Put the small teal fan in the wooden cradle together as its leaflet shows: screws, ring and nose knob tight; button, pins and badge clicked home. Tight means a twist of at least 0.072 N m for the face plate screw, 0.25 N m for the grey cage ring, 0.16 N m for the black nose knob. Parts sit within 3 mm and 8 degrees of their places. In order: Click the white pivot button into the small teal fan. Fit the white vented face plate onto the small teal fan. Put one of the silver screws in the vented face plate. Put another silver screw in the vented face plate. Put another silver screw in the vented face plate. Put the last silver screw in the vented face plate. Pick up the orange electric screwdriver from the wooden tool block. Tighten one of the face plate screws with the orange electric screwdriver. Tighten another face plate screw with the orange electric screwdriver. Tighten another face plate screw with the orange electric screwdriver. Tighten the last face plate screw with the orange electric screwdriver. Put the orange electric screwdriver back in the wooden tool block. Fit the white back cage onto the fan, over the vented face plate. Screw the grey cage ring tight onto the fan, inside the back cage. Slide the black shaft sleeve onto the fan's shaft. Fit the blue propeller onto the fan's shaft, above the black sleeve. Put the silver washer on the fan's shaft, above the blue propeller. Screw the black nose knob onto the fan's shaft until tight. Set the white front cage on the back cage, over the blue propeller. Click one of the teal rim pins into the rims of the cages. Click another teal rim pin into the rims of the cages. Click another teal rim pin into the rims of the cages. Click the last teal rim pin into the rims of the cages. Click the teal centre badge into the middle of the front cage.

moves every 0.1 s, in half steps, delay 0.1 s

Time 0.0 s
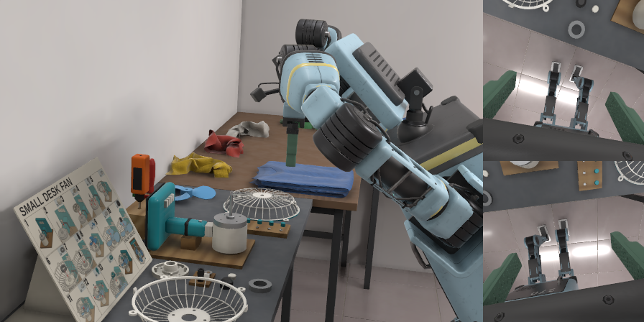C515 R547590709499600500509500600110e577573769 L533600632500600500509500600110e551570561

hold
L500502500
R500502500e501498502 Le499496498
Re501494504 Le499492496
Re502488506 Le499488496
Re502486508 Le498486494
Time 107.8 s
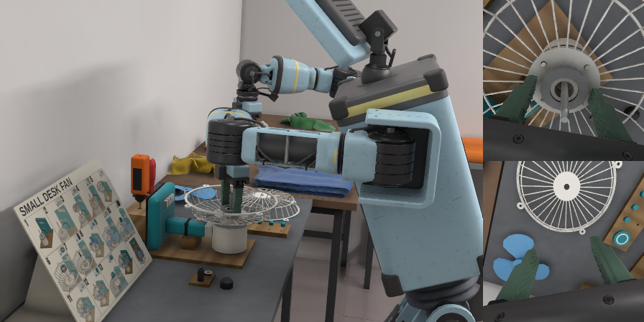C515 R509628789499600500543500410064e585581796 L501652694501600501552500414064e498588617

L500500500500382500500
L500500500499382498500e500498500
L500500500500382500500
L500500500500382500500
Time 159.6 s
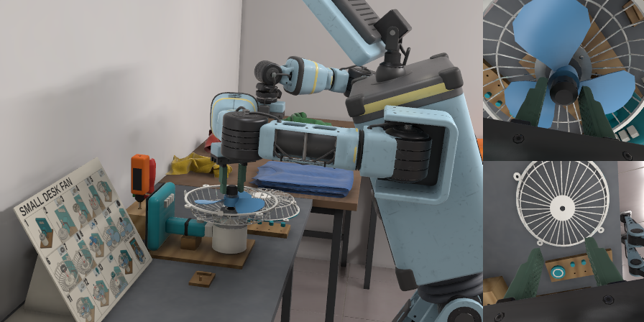C515 R523627786499600501598501481052e598581805 L501640694500600501415501447039e505584616

L500500500500382500500
L500500500500382500500
L500500500500382500500e501494502
L500500500500382500500
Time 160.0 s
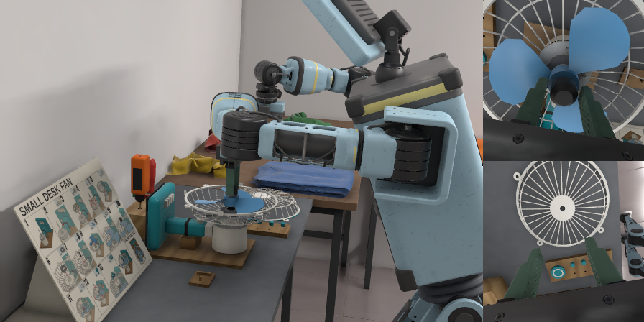C515 R523627786499600501598501481052e598581805 L502640694500600501487501401039e505584616

L500498500502382499500
L500500500502382499500e499496498
L500500500500382500500
L500500500499382498500
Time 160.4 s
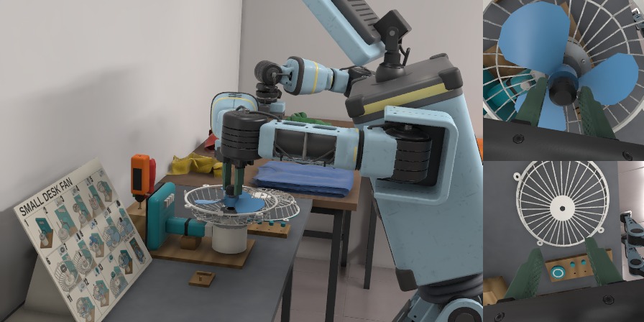C515 R523628786499600501598501481052e598581805 L502640694500600501569501427039e505583616

L500502500499382498500e501496497
L500500500500382500500
L500498500500382500500
L500502500500382500500e500496500
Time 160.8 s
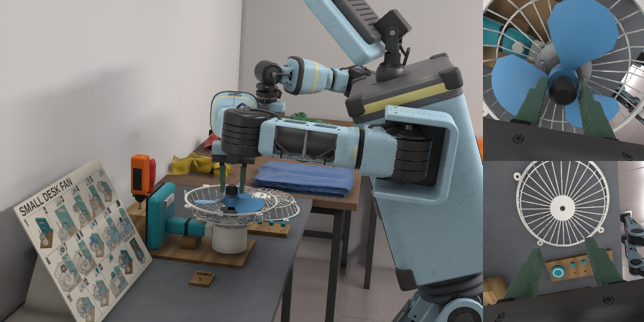C515 R523627786499600501598501481052e598581805 L501639694500600501600500507039e505582616

L498500501500382500500
L500500500500382500500e500492500
L500500500502382499500
L500500500502382499500
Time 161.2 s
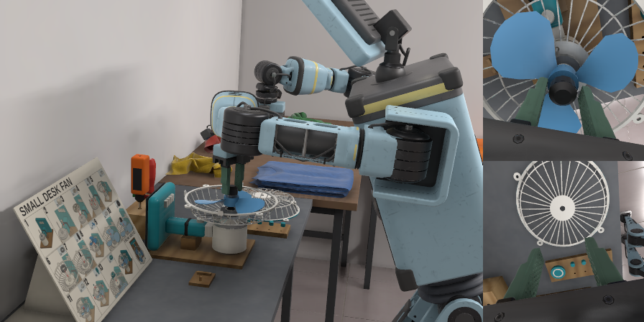C515 R523627786499600501598501481052e598581805 L501640694500600500557500582039e505581617

L500500500501382497500e501490497
L500500500499380498500
L500498500500382500500
L502502499500390500500
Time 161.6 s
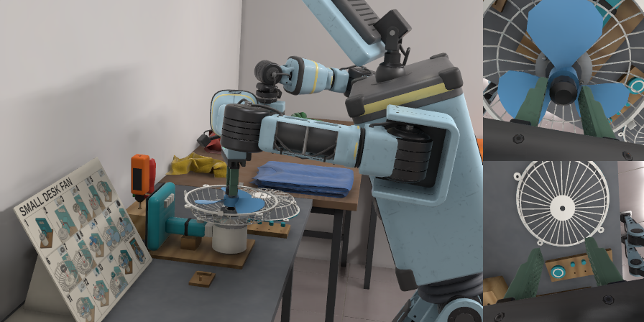C515 R523627786499600501598501481052e598581805 L501639694501600501472499596039e506579616

L500500500500430500500
hold
hold
L500500500500500500500
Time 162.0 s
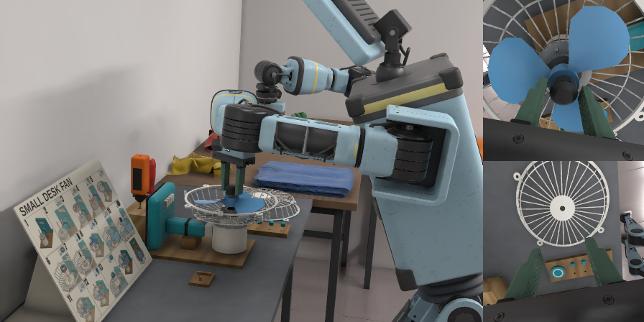C515 R523627786499600501598501481052e598581805 L501640694501600501428500569039e506580616

hold
L500500500500500500485
hold
hold
hold
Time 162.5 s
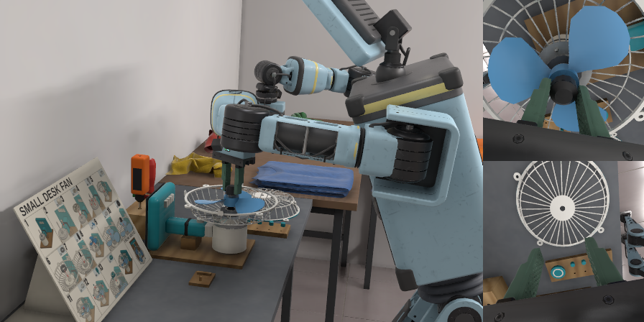C515 R523627786499600501598501481052e598581805 L501640694501600501427500569031e506580616

L500500500500508500500e500494500
L500502500500550500492e500496500
L500502500500594500500
L500504500500614500500
